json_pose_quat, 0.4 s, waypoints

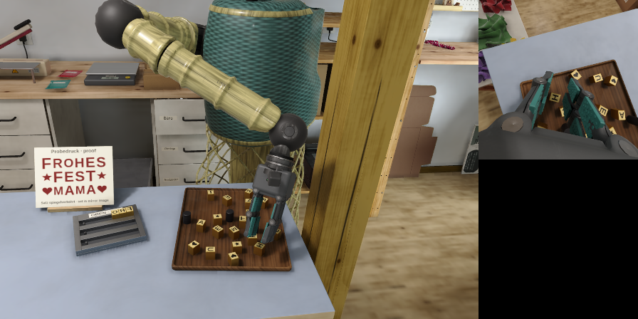R 639 346 919, 50 1 -87, 0 -100 -1, 30. Base. Camera 1269 606 1460, -79 -40 -47, -48 88 4
{"arm": {"position": [0.639, 0.346, 0.919], "rotation": [0.004, -0.966, 0.003, -0.258], "gripper": 0.030}, "base": [0.000, 0.000, 0.000]}

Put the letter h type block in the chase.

{"arm": {"position": [0.638, 0.344, 0.899], "rotation": [0.003, -0.966, 0.007, -0.258]}}
